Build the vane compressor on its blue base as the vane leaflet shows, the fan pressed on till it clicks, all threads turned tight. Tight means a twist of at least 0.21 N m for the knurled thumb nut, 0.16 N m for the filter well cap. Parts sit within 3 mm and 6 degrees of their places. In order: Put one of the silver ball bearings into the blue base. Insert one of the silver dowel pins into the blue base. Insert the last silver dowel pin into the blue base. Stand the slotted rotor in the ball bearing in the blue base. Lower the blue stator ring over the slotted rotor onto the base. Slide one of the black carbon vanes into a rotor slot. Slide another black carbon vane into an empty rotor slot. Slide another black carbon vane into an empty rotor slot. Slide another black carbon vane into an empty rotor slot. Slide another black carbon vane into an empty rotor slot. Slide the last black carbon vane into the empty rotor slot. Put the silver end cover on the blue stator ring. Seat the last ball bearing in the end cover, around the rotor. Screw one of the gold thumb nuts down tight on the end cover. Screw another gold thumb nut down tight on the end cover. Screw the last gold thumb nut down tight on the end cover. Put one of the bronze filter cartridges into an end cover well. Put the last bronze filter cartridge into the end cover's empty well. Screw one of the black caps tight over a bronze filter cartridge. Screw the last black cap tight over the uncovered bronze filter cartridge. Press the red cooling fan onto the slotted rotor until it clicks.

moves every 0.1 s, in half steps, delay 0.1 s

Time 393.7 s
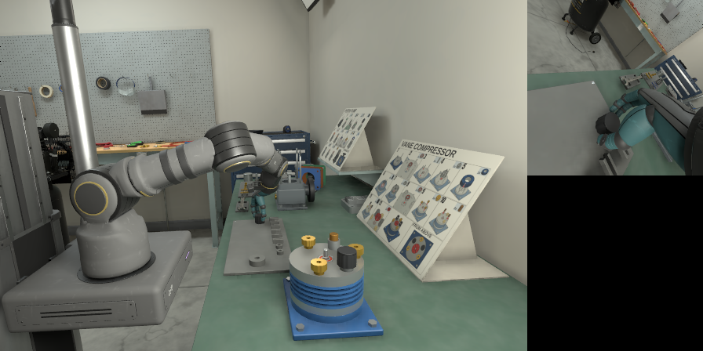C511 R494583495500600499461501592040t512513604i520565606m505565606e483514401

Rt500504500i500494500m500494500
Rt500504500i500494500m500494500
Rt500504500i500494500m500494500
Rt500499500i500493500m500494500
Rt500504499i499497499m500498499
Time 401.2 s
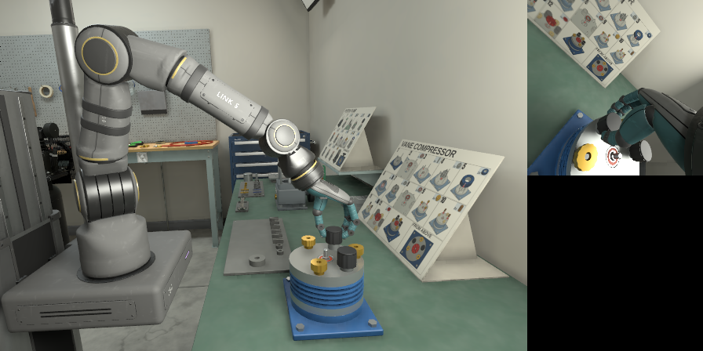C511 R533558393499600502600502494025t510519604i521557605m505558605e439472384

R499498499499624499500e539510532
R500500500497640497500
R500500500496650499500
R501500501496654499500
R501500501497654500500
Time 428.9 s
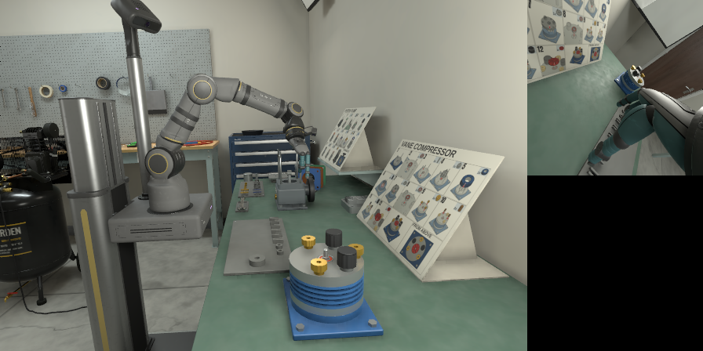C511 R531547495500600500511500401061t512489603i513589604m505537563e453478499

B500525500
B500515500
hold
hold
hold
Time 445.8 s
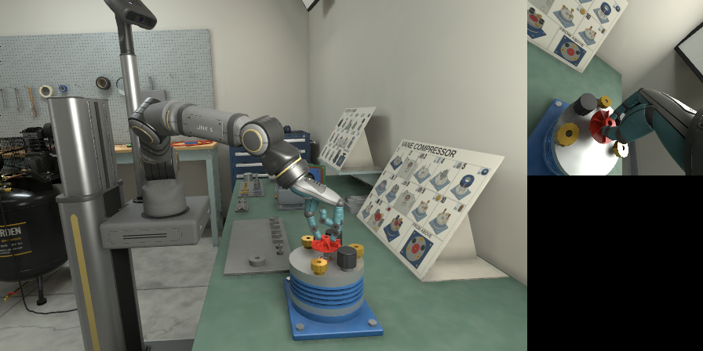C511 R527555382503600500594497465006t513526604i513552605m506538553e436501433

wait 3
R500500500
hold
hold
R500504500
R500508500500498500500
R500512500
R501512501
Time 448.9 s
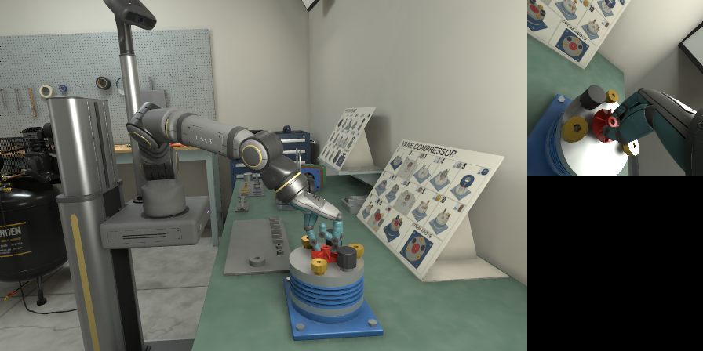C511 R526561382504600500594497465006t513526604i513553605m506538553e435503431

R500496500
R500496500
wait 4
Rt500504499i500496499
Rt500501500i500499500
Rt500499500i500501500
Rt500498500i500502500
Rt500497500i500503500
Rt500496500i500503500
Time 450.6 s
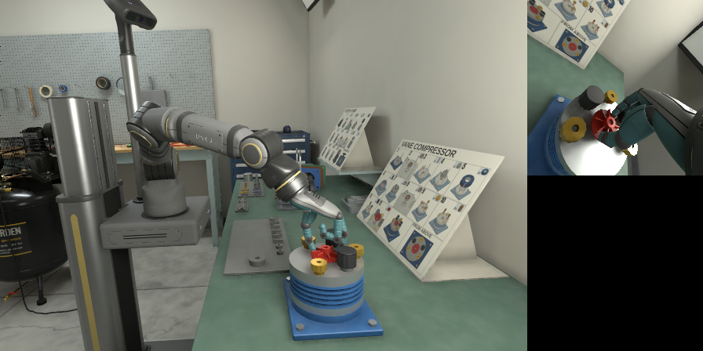C511 R526561381503600500594497465022t513516604i513563605m506538557e435503431

Rt500503500m500499504
hold
Ri500499500
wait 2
R499474501
R496448504
R485422516
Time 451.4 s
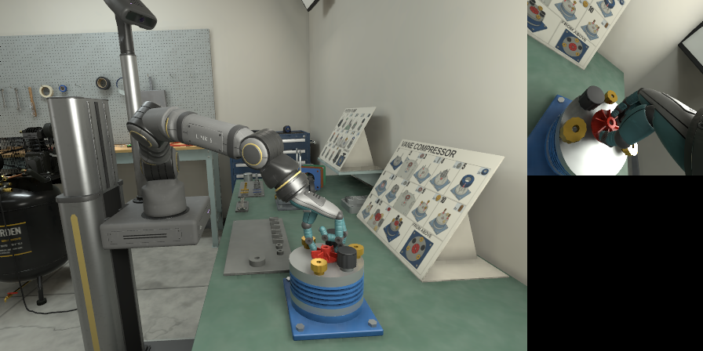C511 R526560382503600500594497465019t513517604i513561605m506536562e435502431

R472414529
R464420538
R463434539
R474460528
R486480514
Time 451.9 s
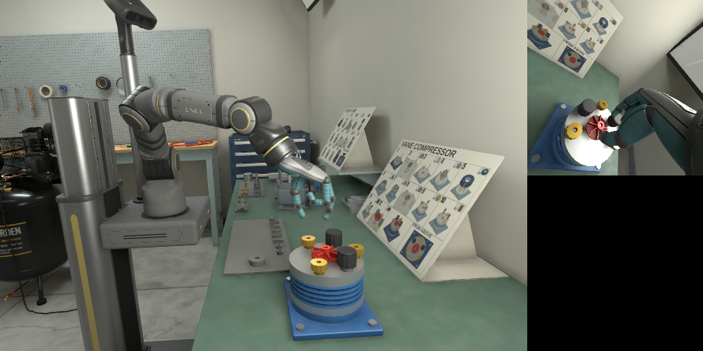C511 R521544387504600500593496465019t513517604i513561605m506536562e429492437

hold
hold
hold
hold
hold
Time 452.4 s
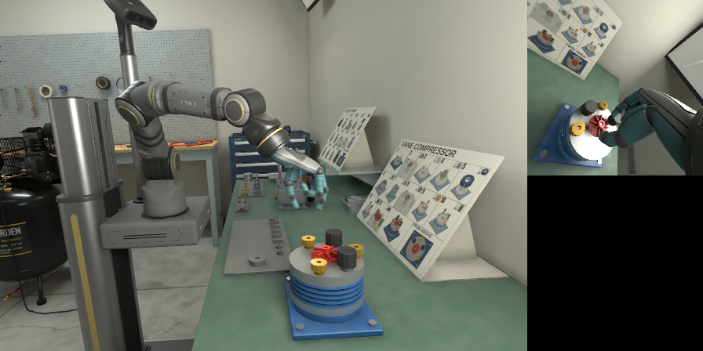C511 R519542388503600500594497465019t513517604i513561605m506536562e427490438

hold
hold
hold
hold
hold
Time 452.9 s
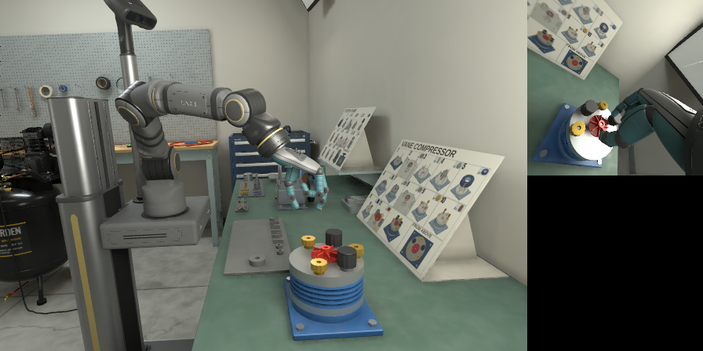C511 R519542388503600500594497465019t513517604i513561605m506536562e427490438

done
